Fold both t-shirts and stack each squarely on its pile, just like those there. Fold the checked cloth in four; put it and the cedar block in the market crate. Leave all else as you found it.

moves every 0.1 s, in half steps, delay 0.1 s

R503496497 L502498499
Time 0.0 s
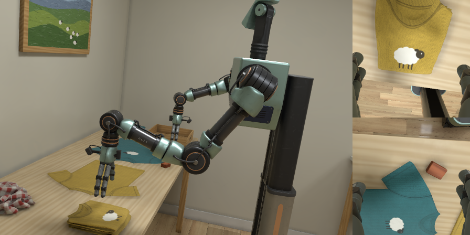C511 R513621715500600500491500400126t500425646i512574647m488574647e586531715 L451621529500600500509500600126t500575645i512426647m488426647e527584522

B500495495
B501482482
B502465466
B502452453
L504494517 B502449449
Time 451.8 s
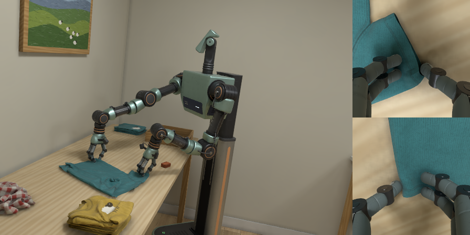C511 R408655686499600499435499424024t500479645i512521646m488521646e464571739 L477655655480598509564506577019t500517643i512482645m488481645e556623685

Rt500518493i500486496m500486496 L499502498t500486494
Rt500517492i500485495m500485495 L499502498t500494499i500506499m500507499
R507502505t500510496i500490497m500490497 L499502498t500502503i500500501m500501501
Rt500506499i500494499m500493499 L499502498t500506505i500497503m500497503
R507502505t500504500i500496500m500495500 L497502497m500497502
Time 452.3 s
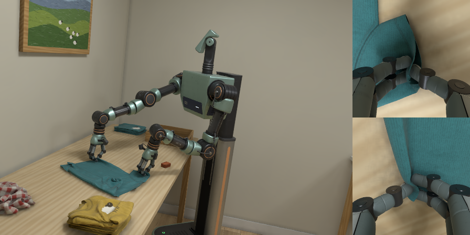C511 R408656686499600499435498424000t500494639i512508642m488509642e464571739 L477655654481598509564505577000t500505639i512492643m488492642e555623684

Rt500503500i500497500m500496500 Lm500497503
Rt500501500i500498500m500498500
Rt500499502i500500501m500499501 L500504500
Rt500497502i500502501m500501501 Lt500502501m500496503
Rt500497502i500502502m500502502 Li500499501m500495503
Rt500497502i500503502 Lt500503502m500494503
Rt500502499i500498500m500498500 Lt500497499i500503499m500498501
Rt500512495i500491497m500491497 Lt500488495i500511496m500505499
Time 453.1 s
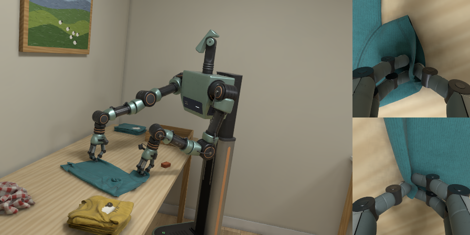C511 R408655686498600499435498424000t500491643i512508644m488508644e464571739 L476655654480598509564506577002t500510643i512489646m488494643e555623684

Rt500519489i500485493m500485493 Lt500480489i500517492m500512495
Rt500519490 Lt500482490i500515493m500513495
Ri500486494m500485494 Lt500482490
hold
Lm500513495
Rt500518489i500485493m500485493
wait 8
R504504505499500498500e504516505 L501500502500500500500
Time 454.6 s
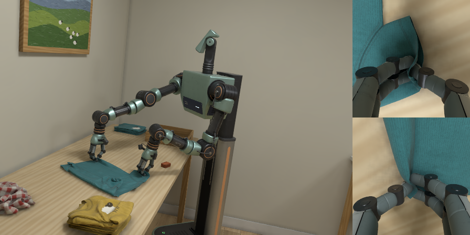C511 R408655686498600499435498424000t500494643i512506644m488507644e464571739 L476655654480598509564506577000t500505642i512496643m488495643e555623684

R503502503e509524508 L500494500
R503498503496500498500m500485493e514536511 L499484498498502501500
R503494503494500499500e519540513 L496474495497502503500t500484491i500511495m500512495
R503488503493500501500 L492468494495502504500t500490495i500506498m500507498
R501484502493500501500 L491464492495502504500t500495498i500502500m500503500
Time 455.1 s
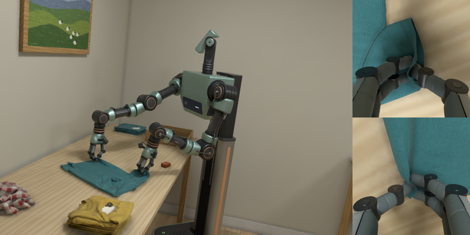C511 R408655686499600496435496424000t500494642i512506644m488507644e467581741 L476652653480598508564507576000t500505642i512496643m488495644e553622683

R500482500493500501500 L490460488494502505500i500503499
R499482498491500502500 L486460480494500505500t500494497m500504499
R496484495491500502500 L483460475494500505500t500493497
R495486494493500501500 L479462474494500505500m500505498
R492486491493500501500 L475464469494500505500
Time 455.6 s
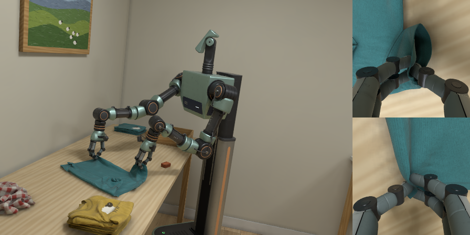C511 R407651685498599489435490424000t500494642i512506644m488507644e469584743 L472642648475597503565514575000t500505643i512496644m488495645e548621679

R492486491494500502500 L474468467494500505500i500504499
R492488491494498502500 L475472466495500504500
R492488491493498503500 L474476465
R490490490491500505500 L470480463
R490490488491500505500 L468482461
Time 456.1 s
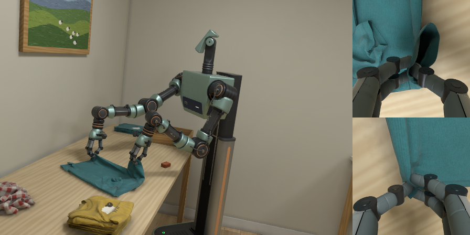C511 R404648682497599484436485424000t500494642i512506644m488507644e468583743 L465636640473596500564518574000t500506643i512496644m488495645e543618671

R490492488491500505500 L468484461502500499500
R490494488489500506500 L469488458503500497500
R491496489491500508500 L468494461505500496500
R492498491491500508500 L470500463506500495500
R494500489492500506500 L470508463506500495500
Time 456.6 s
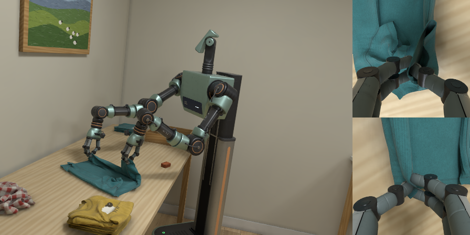C511 R401647678491596475437475426000t500494642i512506644m488507644e468584743 L455633628475597503565514575000t500506643i512496644m488495645e533609659

R492504491492500506500 L470514463505498493500
R491502489491500508500 L470520463505498493500
R494506492491500508500 L469522466503500495500t500490495i500506497m500507497
R494506492492500506500 L472524466503500495500t500488493i500508496m500509496
R494506492492500506500 L475524469502500496500t500485492i500510495m500511495
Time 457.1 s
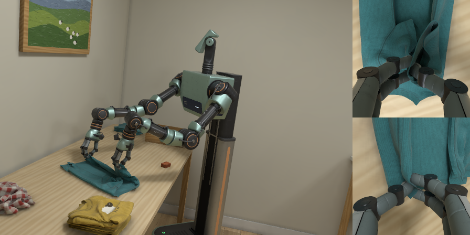C511 R398648675486594469439467428000t500494642i512506644m488507644e468585744 L448637619481598507565507576000t500505643i512496644m488495645e526602653

R495506494492500506500 L480524475500500497500t500483490i500512494m500513494
R496506495494500505500 L484524480t500481489i500513493m500515493
R497506497494500505500 L486522483500500500500t500482490i500513494m500514494
R499504498 L489520486500500500500t500488494i500508497m500509496
R500504500497500503500 L494514492t500493497i500504499m500505498
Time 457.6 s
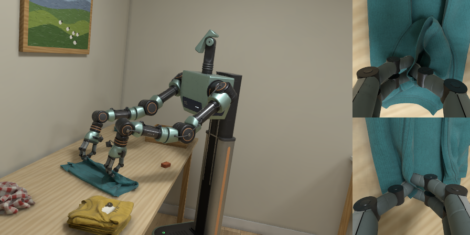C511 R396651672481591463441459430000t500494642i512506644m488507644e468586744 L442645612484598509565504576000t500505643i512496644m488495645e519592648

R500500500 L496508495499500498500i500505498m500506498
R503500503498500501500 L499502498
Lt500492496
hold
L503498503
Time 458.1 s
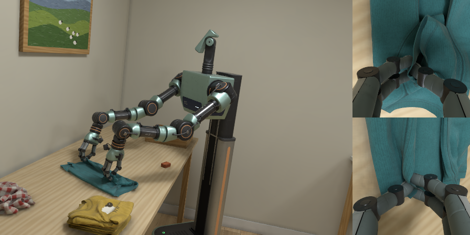C511 R396652672480590462441458431000t500494642i512506644m488507644e468586744 L441647611485598509565503576000t500505644i512496645m488495645e518591648

hold
hold
hold
L501498504
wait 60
R500494500498500501500 L500496497
R497492497497500503500 L497494493
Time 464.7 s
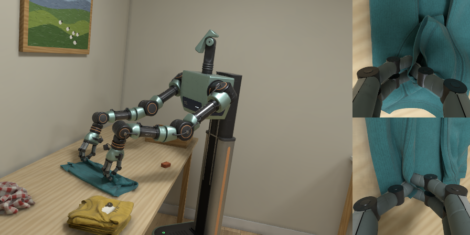C511 R396652672480590462441458431000t500494642i512506644m488507644e468586744 L441647611485598509565503576000t500505644i512496645m488495645e518590648

R494492492495500507500 L493494488497498503500
R494492492495500507500 L491494486
R495494491494500505500 L493496485495500504500
R495496491492502506500 L493496488497500505500
R496502495492502506500 L492504491497500505500
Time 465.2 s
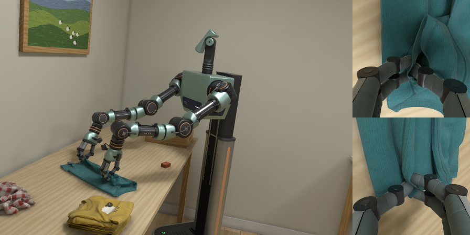C511 R393651669476588458443453433000t500494642i512506644m488507644e468585744 L438647607483598506565506576000t500505644i512496645m488495645e516587646

R496506495492500506500 L494508492495500504500
R499508498 L495512494
R500506500495500504500 L496510498497500503500
L500504500
hold
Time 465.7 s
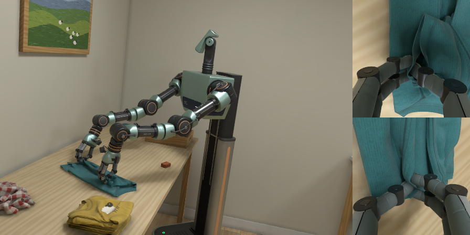C511 R392652667473585454445447435000t500494642i512506644m488507644e468585744 L436649605480598504564510576000t500505644i512496645m488495645e515585646

hold
hold
hold
R503498503
hold
hold
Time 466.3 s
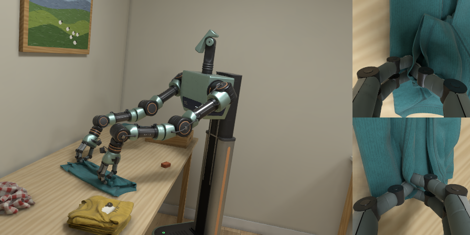C511 R392653667472584454445447436000t500494642i512506644m488507644e468586744 L436650605480598504564510576000t500505644i512496645m488495645e515586646

R503496503t500514493i500489496m500488495 L501496502t500494497i500503499m500504498
R501494502t500503499i500499500m500498499 L500496500t500500499i500499501m500499500
Rt500492503i500508502m500507502 L499496498t500508501i500492501m500493501
R501494502t500492503 L497496497t500506502i500494502m500495502
R500492500t500486503i500512502m500511502 L497494497t500511502i500489501m500490501
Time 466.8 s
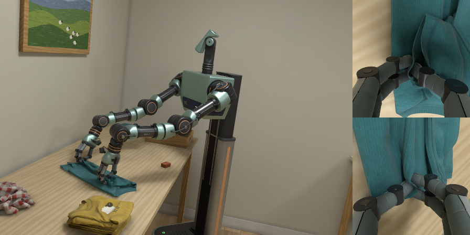C511 R391652667472584454445447436001t500491644i512509645m488509645e467584744 L436650604480598504564510576001t500509644i512492646m488491646e514583645

R500492500t500491502i500504501m500504501 L499494498t500504501i500496501m500496501
R503494500t500488500i500505500m500506500 L499494498t500507500i500493500m500492500
Rt500490500i500503500m500503500 L499496498i500495500m500495500
R501496502t500491501 L499496498t500504500
R501498502498500501500 L502496499498500501500
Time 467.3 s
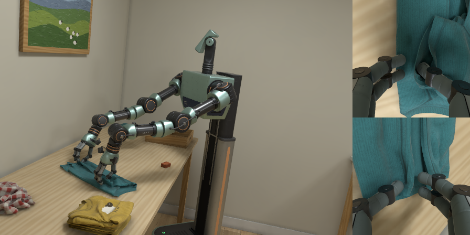C511 R391651666472584454445447436023t500479645i512518647m488518647e465580743 L434649603480598504564510576020t500519645i512482647m488482647e512579644

R500498500495500504500 L500496497495500504500
R500500497492500506500t500497501 L496496495494500505500
R496500495489500509500 L495496494494500505500
R495502494488498510500t500498501 L492494494492500506500
R495500494486498511500t500499501 L494494492491500508500
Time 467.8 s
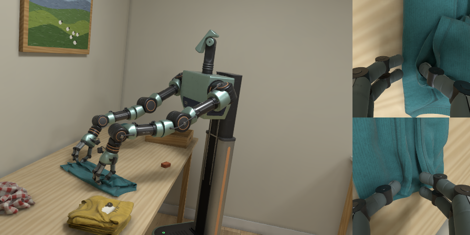C511 R389651664469581450447442439025t500476645i512519647m488518647e466582743 L433649601477597500564515575022t500520646i512481647m488481647e513580644

R494498492486500511500i500501500m500501500 L494490492489500509500t500501500i500499500m500499500
R494490492489500512500t500499501 L494482492492500506500
R494478492490500510500t500497501i500502500m500503500 L494472492494500505500t500502500i500498500m500498500
R496464495m500502500 L494462492
R497452497499500498500t500499500i500502500m500503500 L497456497t500502500i500498500m500498500
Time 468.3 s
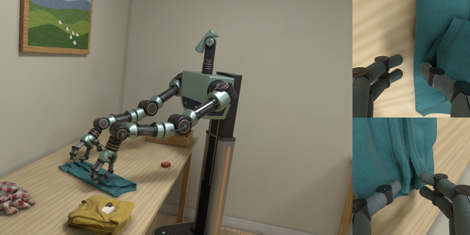C511 R387649661462572442453431444026t500476646i512520647m488520647e468586745 L430646598471596493563524574024t500521646i512480647m488480647e514584645

R504454502503502495500t500501499 L498458507502502499500t500502500m500498500
R510466510504504492500t500500499i500502500m500502500 L498472520503504497500t500502500i500498500m500498500
R517476517503506487500 L497482534506508498500m500498500
R520478525503506485500t500498500i500502500m500502500 L497486544507510499500t500502500i500498500m500498500
R524480529505508483500t500499500i500502500 L499490555507512499500i500498500
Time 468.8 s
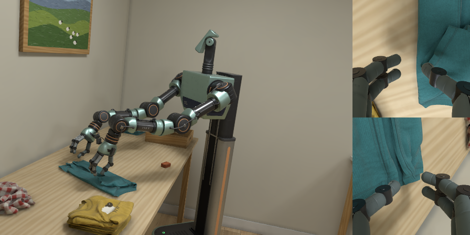C511 R388640662465576445447435445030t500475645i512523647m488523647e471590745 L429638602472596497566522572030t500524646i512477647m488477647e513583646

R528484534505508481500t500498500i500503500m500502500 L500490564507512499500t500502500m500498500
R529484536506510479500i500502500 L500492570509514498500t500502500i500498500
R530486537507510477500t500498500i500502500m500502500 L500492570509516498500m500498500
R531490534507510477500 L499494568509516498500t500502500i500498500
R529492536505512478500t500499500i500502500m500502500 L500494567510516500500m500498500
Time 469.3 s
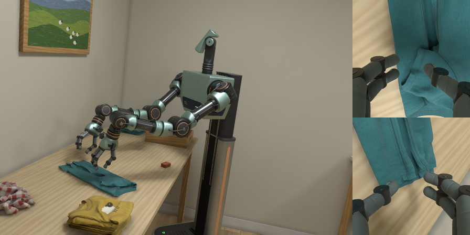C511 R395636671476584451432449447036t500473645i512526647m488526647e474594747 L428636618473596507575516565035t500527646i512475647m488475647e514589653

R526494533505512478500t500499500i500501500 L499496562510514500500
R525496531505510478500 L498498558507514499500i500499500
R523498528505508478500 L499500555507514499500
R524502529506510479500 L499502555509514498500t500501500
R523502528505510481500 L499502552509512498500
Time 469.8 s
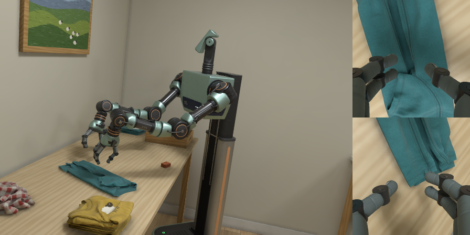C511 R402636679489589457419467452038t500472646i512527647m488527647e474596749 L428636634476595517583511555038t500528646i512473647m488473647e513592659

R523504528505508481500 L497504554507512499500
R523504528505508483500 L497506554507512499500
R523508528505508483500t500499500i500501500 L497508554507512499500i500499500m500499500
R523510528505508483500 L500510551507512499500
R521510526505506483500 L499510547507510499500
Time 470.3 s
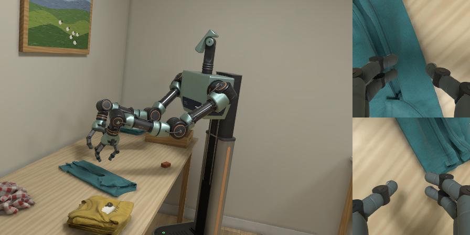C511 R408638686500592461411482458039t500471646i512527647m488527647e474598752 L427638647479594526588506547039t500529646i512473647m488473647e512593664

R520508522503506485500 L498508542506508498500
R515508519503504487500 L499508537504508499500
R514508517504504489500 L500508531503508500500
R513508516502504490500 L500506526503506500500
R512506511502504493500 L501504520503504500500
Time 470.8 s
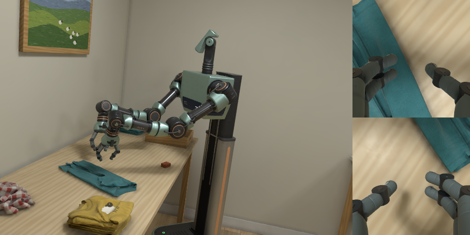C511 R412641691508593463408493462039t500471646i512528647m488527647e474599754 L426641657482593531591504541039t500529646i512472647m488472647e511594667

R508504509502502496500 L503502516
L502500509502502499500
hold
R503498500 L501498502
hold
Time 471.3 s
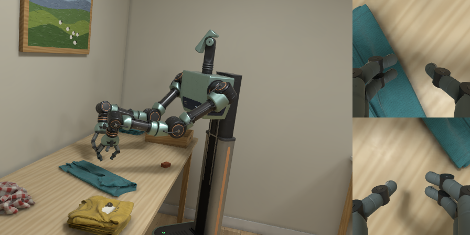C511 R413642692511593464407497463039t500471646i512528647m488527647e474600755 L426642660484593533592503538039t500529646i512472647m488472647e510593668

hold
hold
hold
R502498499
hold
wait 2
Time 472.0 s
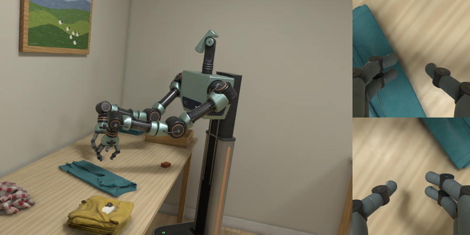C511 R413642692511593464407497463039t500471646i512528647m488527647e474600754 L426642660484593533592503538039t500529646i512472647m488472647e510593668

B500501499
B501504496
B502510492
B503517487
B505523482
B507528477
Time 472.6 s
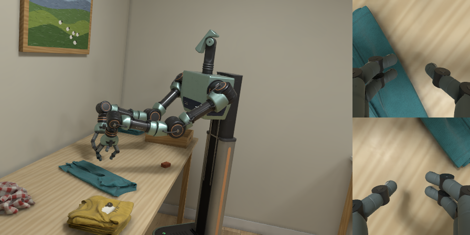C511 R413642692510593464406497466039t500471646i512528647m488527647e476600751 L425642659485593534593503536039t500529646i512472647m488472647e509593664

B508535472
B509541467
B510545463
B512550458
B513554455
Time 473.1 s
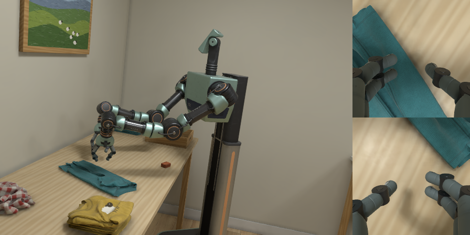C511 R412642689506593463403497477039t500471646i512528647m488527647e482600740 L420641655488593535597503525039t500529646i512472647m488472647e504593650

B515558453
B516563449
B517567445
B517568444
B518571442
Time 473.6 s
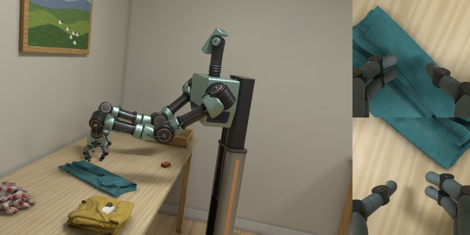C511 R410642684499593463400497495039t500471646i512528647m488527647e488600722 L412642650495593537600503507039t500529646i512472647m488472647e493593629

B518572441
B519575438
B520575438
B520575438
B520576437
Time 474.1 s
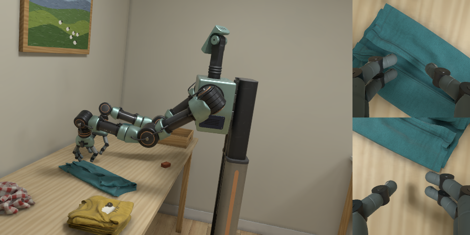C511 R406642680491593464401497516039t500471646i512528647m488527647e490600700 L401642646503593537599503485039t500529646i512472647m488472647e475593607

B519574439
B519574439
B518570442
B517568444
B517566446
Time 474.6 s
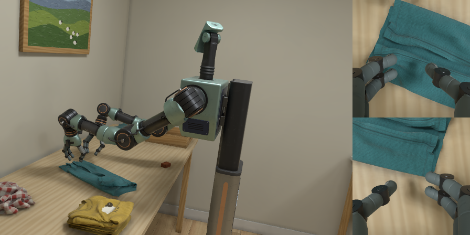C511 R402642676483593467407497537039t500471646i512528647m488527647e488600678 L389642644511593536593503464039t500529646i512472647m488472647e454593591

B516563448
B515559451
B513555454
R504498502 B512552458
B511547462
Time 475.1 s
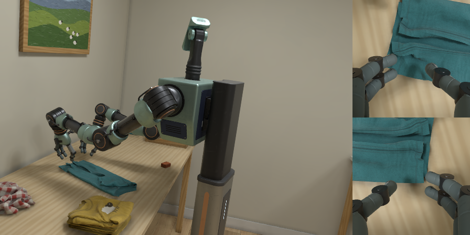C511 R397642674478593470415497553039t500471646i512528647m488527647e483600661 L379642645517593533586503448039t500529646i512472647m488472647e434593581

B510541466
B508534471
B507530475
B505524481
B504518486
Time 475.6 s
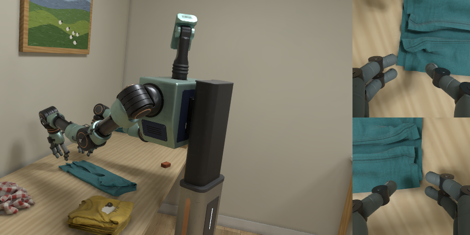C511 R395642673475593473421497562039t500471646i512528647m488527647e480600652 L373642646521593531580502440039t500529646i512472647m488472647e424593578

B502512491
B501506495
hold
hold
hold
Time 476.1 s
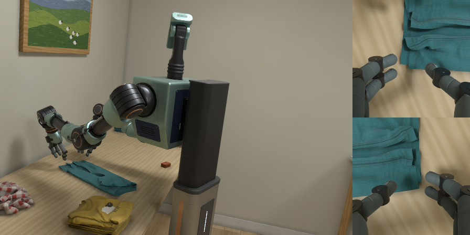C511 R394642673474593473423497564039t500471646i512528647m488527647e478600649 L372642646522593531578503437039t500529646i512472647m488472647e420593576

hold
hold
R500504497m500501500 L503504500t500501500
R499510496 L504510502
R498516494497500500500 L507516505500500497500
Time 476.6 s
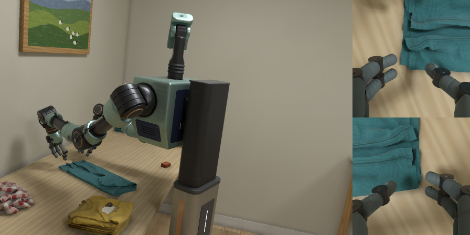C511 R394643673474593473423497564039t500471646i512528647m488527647e478600649 L372643647521593530578503437040t500529646i512472647m488472647e420593577

R496520495497498500500t500499500i500501500m500501500 L507520505i500499500m500499500
R493524495497498500500 L505524506502500496500
R495524494496498501500 L506526508
R495522494496500501500 L506524508500500497500
R495522494497500500500 L508522506500500497500t500501500
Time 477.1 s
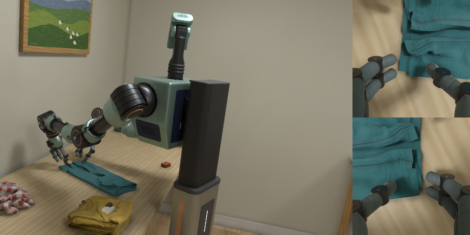C511 R392649672475592470422499563041t500470646i512528647m488528647e477599651 L373649649524592531578501437041t500529646i512472647m488472647e419591577

R495520494 L507518505
R496514495 L504514502502500499500
R500506497498500501500 L503506500
hold
hold
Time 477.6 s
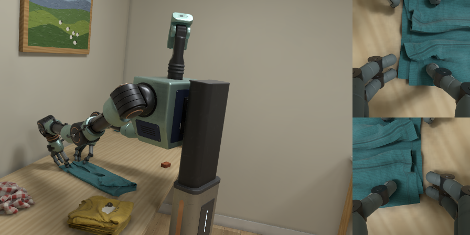C511 R391653671475591468422500563041t500470646i512528647m488528647e476597651 L374653650526591531578500437042t500530646i512472647m488471647e417589578

hold
L503498497
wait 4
L503498497
R500502497 L503502497
R499504496 L504504499
R501504494 L506504501
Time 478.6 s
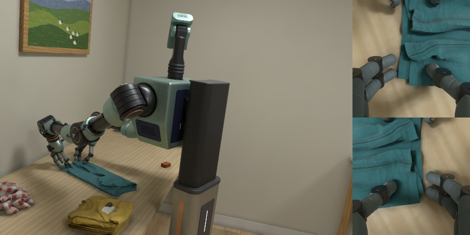C511 R391653671474591468422500563041t500470646i512528647m488528647e476597651 L374653650526591531578500437042t500530646i512472647m488471647e417589578

R501504494m500501500 L506504501
L506506501m500499500
R502504496m500501500
R502506496 Lm500498500
hold
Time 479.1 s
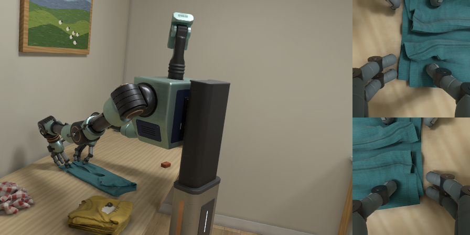C511 R391654671474591469422499563041t500470646i512528647m488528646e476597651 L374654651525592532578500437041t500530646i512472647m488472646e417589578

Rm500502501
Lm500497501
hold
Rm500502502
Rt500502500i500498500m500501501 L506504498t500497499i500502499m500499501
R503506495t500506499i500495499m500498500 L507504497t500493498i500505498m500503500
R505506493t500511497i500491498m500493499 L509504495t500487497i500510498m500508499
R506506492t500517494i500486496m500487497 L511506494t500482494i500515496m500514497
R509504492t500517494i500487496m500485497 L511506494t500478492i500518495m500519495
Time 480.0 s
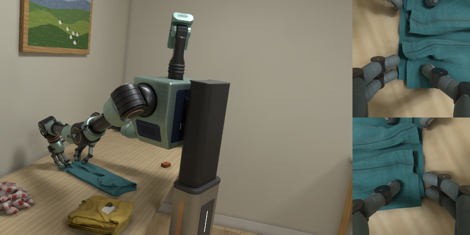C511 R391654670474591469422499563024t500481643i512520645m488524645e476598651 L375654650525591532578501437022t500518642i512481645m488477645e418590578

R509504492t500516494i500487496m500484496 L509504492t500485494
R508504491t500510497i500491498m500489498 L509502492t500493499i500508499m500509499
R506502492t500503501i500495500m500495500 L508502494t500501503i500501502m500503502
R508502494t500499503i500498501m500499502 L509502495t500504504i500499503m500499503
R506504495t500496503i500500501m500501502 L509504495t500504503i500498502
